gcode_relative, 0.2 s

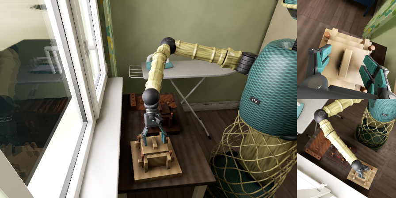R 781 -33 895, 7 44 -89, 98 -18 -1, 85. Camera 1026 526 1557, -29 -78 -55, -94 35 1

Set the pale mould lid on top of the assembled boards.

G91 G1 X-0.2 Y-0.5 Z7.2
